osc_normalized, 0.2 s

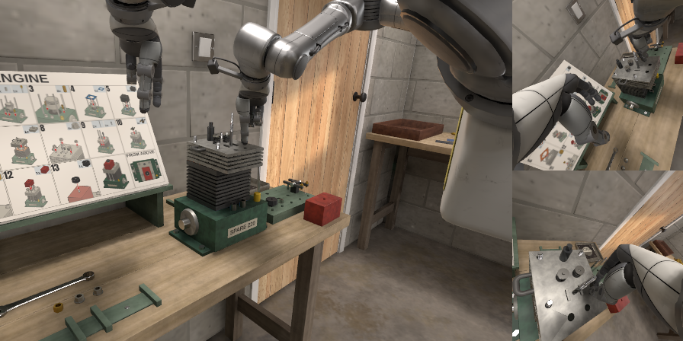R 610 -69 256, 0 1 -100, 67 -75 -1, 1, tips 17 38 134, 17 63 135, 7 47 69, -11 46 61. L 594 195 353, 0 0 -100, -81 58 0, 66, tips 12 -10 134, 26 -92 135, 7 -92 135, -11 -44 71. Base. Camera 42 512 422, 64 -71 -29, -73 -68 6

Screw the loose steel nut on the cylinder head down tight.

[0.000, 0.003, 0.001, 0.002, 0.001, 0.020, 1.00, -0.003, -0.050, 0.016, -0.003, 0.043, 0.010, 0.001, 0.001, 0.016, 0.000, -0.005, 0.009, 0.001, 0.005, -0.001, 0.000, 0.000, 0.000, -0.28, 0.000, 0.000, 0.000, 0.000, 0.000, 0.000, 0.000, 0.000, 0.000, 0.000, 0.000, 0.000, 0.000, 0.000, 0.000]
